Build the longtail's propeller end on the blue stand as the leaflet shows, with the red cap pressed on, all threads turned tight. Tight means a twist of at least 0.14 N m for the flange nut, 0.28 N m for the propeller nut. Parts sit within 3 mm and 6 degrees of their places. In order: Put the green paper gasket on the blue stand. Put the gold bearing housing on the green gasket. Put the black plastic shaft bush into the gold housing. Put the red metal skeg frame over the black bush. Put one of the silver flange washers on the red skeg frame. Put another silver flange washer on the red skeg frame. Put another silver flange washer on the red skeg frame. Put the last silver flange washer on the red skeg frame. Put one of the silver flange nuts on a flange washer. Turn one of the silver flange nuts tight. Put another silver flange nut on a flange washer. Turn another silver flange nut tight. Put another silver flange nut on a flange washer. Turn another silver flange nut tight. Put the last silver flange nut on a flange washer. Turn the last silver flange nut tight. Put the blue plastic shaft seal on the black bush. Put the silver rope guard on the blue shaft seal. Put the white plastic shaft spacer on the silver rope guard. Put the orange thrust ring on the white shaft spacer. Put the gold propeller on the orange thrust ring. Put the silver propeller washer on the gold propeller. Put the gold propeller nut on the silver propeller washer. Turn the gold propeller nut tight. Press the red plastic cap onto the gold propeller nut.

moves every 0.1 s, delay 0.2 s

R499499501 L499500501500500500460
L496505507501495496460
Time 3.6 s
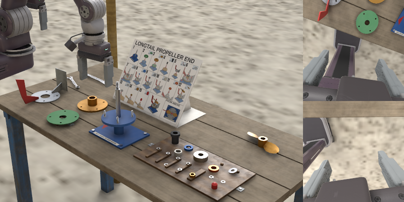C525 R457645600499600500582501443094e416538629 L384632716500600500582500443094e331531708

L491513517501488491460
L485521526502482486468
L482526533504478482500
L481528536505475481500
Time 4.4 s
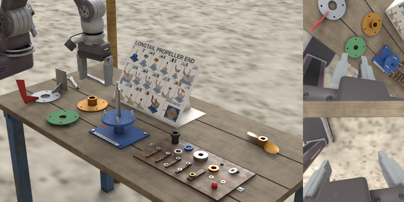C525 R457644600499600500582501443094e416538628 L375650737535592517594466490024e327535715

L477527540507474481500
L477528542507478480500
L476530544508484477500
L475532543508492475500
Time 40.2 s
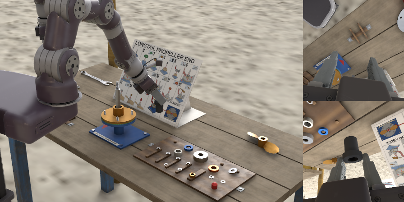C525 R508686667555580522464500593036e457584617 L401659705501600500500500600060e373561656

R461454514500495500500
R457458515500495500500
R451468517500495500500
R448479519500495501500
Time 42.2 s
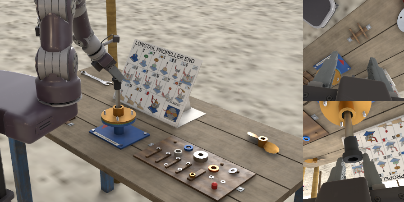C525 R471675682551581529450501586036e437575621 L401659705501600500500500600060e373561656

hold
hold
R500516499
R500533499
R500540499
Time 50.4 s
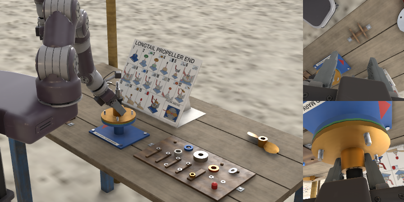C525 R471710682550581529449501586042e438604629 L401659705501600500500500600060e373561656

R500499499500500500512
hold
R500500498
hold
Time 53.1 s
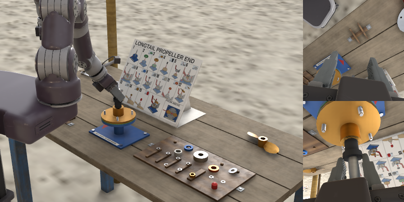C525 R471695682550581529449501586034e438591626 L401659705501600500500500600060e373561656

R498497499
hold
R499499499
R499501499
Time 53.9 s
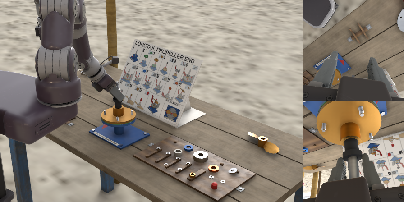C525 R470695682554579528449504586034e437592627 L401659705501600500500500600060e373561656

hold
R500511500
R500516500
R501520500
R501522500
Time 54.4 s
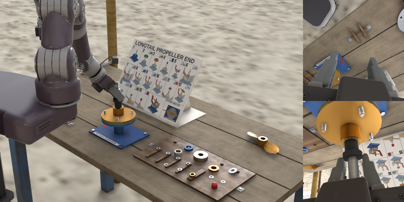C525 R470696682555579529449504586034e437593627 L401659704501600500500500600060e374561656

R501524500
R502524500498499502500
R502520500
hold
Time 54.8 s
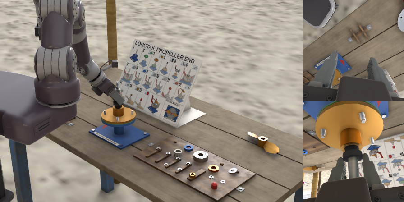C525 R470700682555579529449504586034e437597628 L401659704501600500500500600060e374561656

hold
R502515501499500501500
R503517501
hold
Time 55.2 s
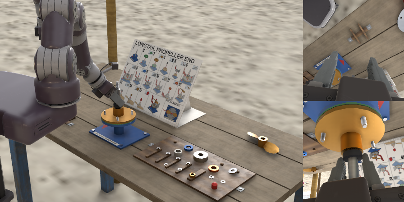C525 R470701682555579528449504586034e437598629 L400659704501600500500500600060e374561656

R503515501
hold
hold
R503507501499500502518
R503500501
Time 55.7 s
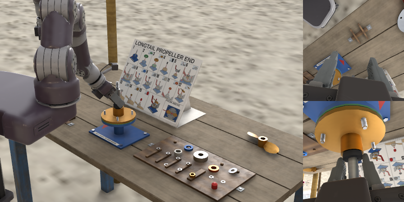C525 R471702682555579528449505586034e437598629 L400659704501600500500500600060e374561656

R503496502
R500495498500500500500
hold
hold
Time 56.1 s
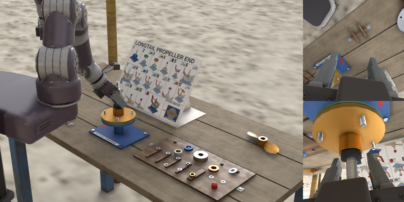C525 R472702683554580527449505586052e437597629 L401659706501600500500500600060e373561656

hold
R500500500
hold
hold
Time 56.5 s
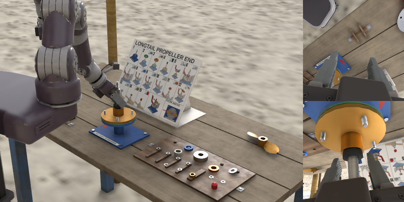C525 R471702683554580527449505586052e437597629 L401659705501600500500500600060e373561656

hold
hold
hold
hold
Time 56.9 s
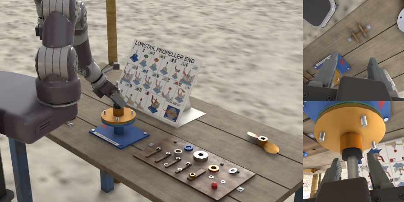C525 R471702683554580527449505586052e437597629 L401659705501600500500500600060e373561656

R501500499
hold
hold
hold
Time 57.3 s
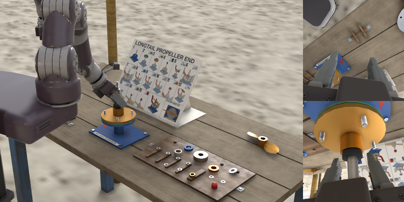C525 R471702683554580527449505586052e437597629 L401659705501600500500500600060e373561656

R494490496
R487480492
R483472486
R483468481498501502500
R488470472491506507500 Le500503500
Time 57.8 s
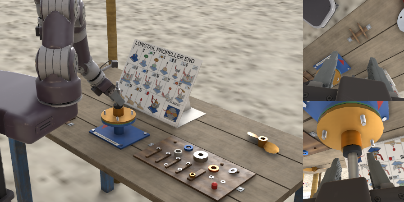C525 R467695680554580527449505586052e435590626 L401659705501600500500500600060e373561656

R493472464484512513500
R498473459482515517500
R503472458484517519500
R514468463488519520500
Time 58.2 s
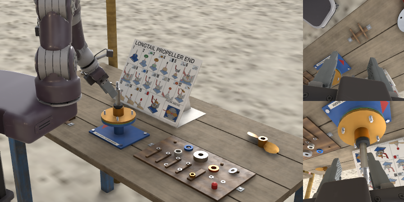C525 R464682666543590506460513591052e436573623 L401659705501600500500500600060e373562656

R525465471493520520500
R535465483500520518500
R541467492506520516500
R540471499509518512500
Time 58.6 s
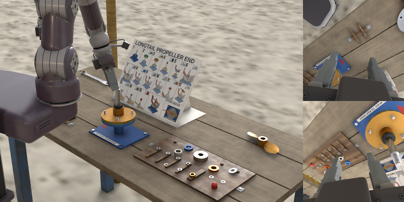C525 R473669655515598489483514597052e449561616 L401659705501600500500500600060e373562656

R533477503510514509500
R519487502507508504500
R506495500
hold
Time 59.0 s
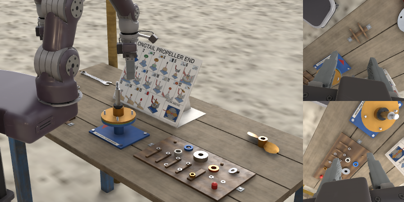C525 R487659655500600500502500600052e458558609 L401659705501600500500500600060e373562656

R499500499500500500500
hold
hold
R500499499
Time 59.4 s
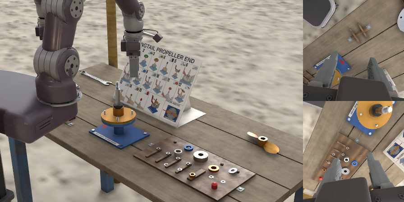C525 R487659655500600500503500600052e458558609 L401659705501600500500500600060e373562656

hold
R498499499
R498499499 L499499498
hold
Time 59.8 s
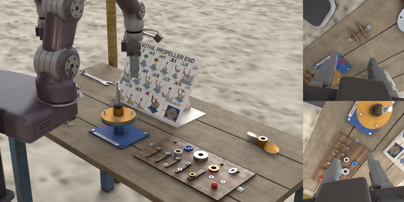C525 R487659655500600500503500600052e458557609 L401659705501600500500500600060e373562656

hold
hold
B501500497
B505503487
B511506472
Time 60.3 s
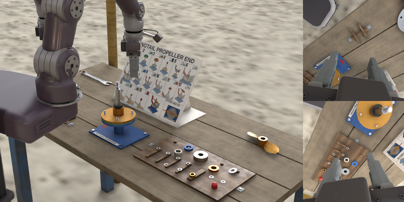C525 R487659655500600500503500600052e458557609 L401659705501600500500500600060e373562656

B518510457
B523513445
B527515436
B529516430
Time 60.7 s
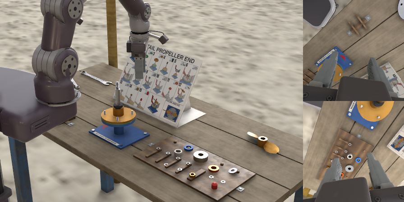C525 R495659650500600500514500599052e462558608 L416659710501600500512500599060e383562664

B531516426
B531516426
B530515430
B526514436
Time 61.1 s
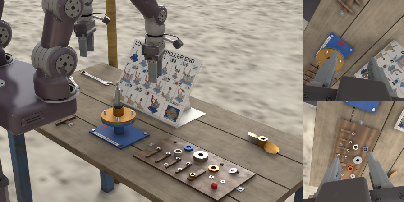C525 R510659639500600500537500593052e467557606 L447659716501600500535500594060e402562678

R499499499 B522512446
B517510458
B512507472
B505503486
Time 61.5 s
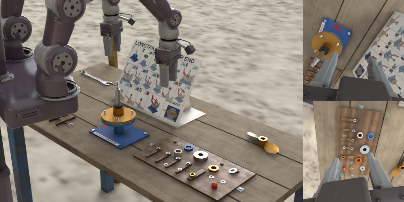C525 R518659631500600500550500587052e471557604 L466659715500600500547500588060e418561685

hold
hold
hold
hold
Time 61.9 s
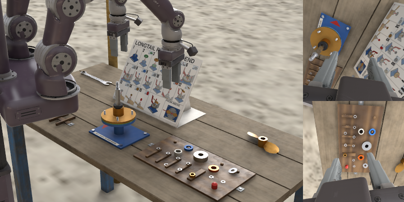C525 R518659629500600500552500585052e471557603 L469659714501600500550500587060e420561685

hold
L487507513500501500470
L473513525500502500500
L462518535500502500500
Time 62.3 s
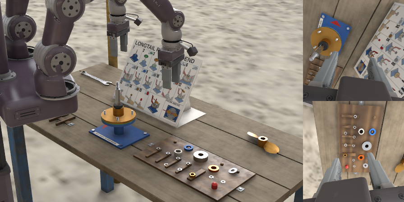C525 R519660629500600500552500585052e471558603 L466661718500600500550500586030e420562687

L457521541500502500500
L455524544501503500500
L455524544501503500500
L455524544501503500500
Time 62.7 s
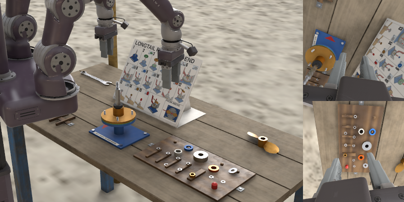C525 R519659629500600500552500585052e471557603 L451669733501600499553500585030e415566697

L455524544501503501500
L455523543501503501500
L455523543501503501500
L455523544501503500500
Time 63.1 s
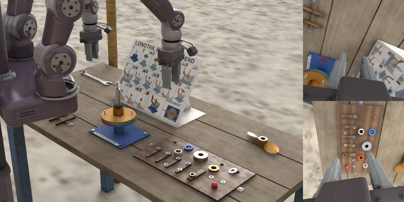C525 R519659629500600500552500585052e471557603 L430681754501600499557501582030e408573710

L455523544502503500500
L455524544502503501500
L456524543501503501500
L456523543501503501500
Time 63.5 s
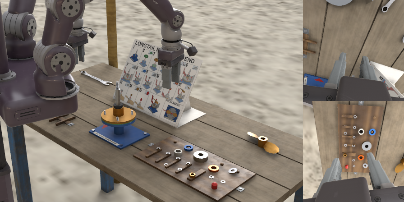C525 R519659629500600500552500585052e471557603 L414690771501600499560500580030e400585723

L456522543
L461520538502502500500
L468517531502502500500
L481509517
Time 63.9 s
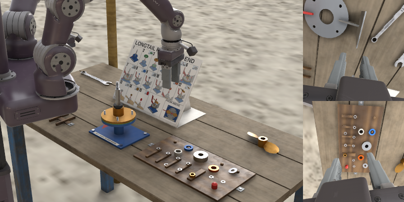C525 R519659629500600500552500585052e471557603 L395701791501600499563500577030e390601734

L492502505501501501500
hold
hold
hold
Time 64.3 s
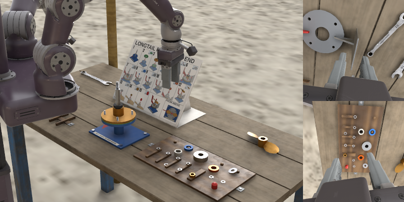C525 R519659629500600500552500585052e471558603 L392703794500600500564500577030e387607736

hold
L500499500
L501498500
hold
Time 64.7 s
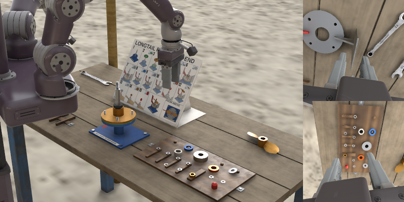C525 R519659629500600500552500585052e471558603 L392703794500600500564500577030e387607736

hold
hold
hold
L499510500
L499521501500499499500
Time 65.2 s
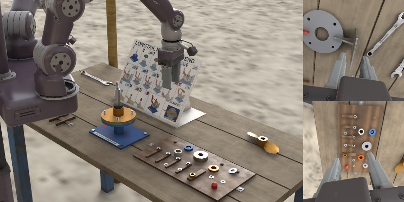C525 R519659629500600500552500585052e471558603 L392702794500600500564500577030e388607736

L499526500
L499522499
L500513498
hold
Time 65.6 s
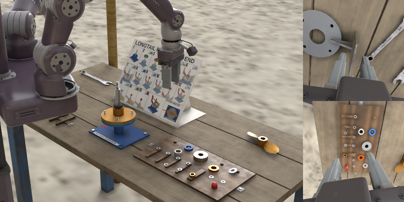C525 R519659629500600500552500585052e471558603 L392713795501600499564500577030e387616738

hold
hold
hold
hold
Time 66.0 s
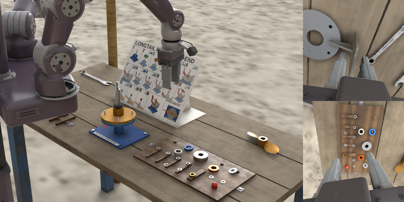C525 R519659629500600500552500585052e471558603 L392713795501600500564500577030e387617738

L499499499500500500470
hold
hold
hold
hold
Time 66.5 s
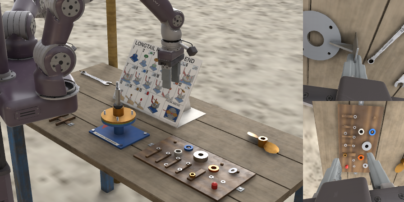C525 R519659629500600500552500585052e471558603 L392713795501600500564500577003e387617738

hold
Re500501500 L500486498e500486502
Re500502500 L502472496500501500500e501471501
L509460487500505500500
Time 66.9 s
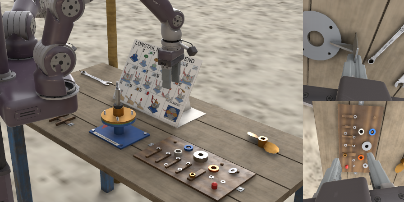C525 R519659629500600500552500585052e471558603 L392712794501600500564499577003e387614738

L518457472499509501500
L527459460498513501500
L532464453498517501500
L534468451498518501500
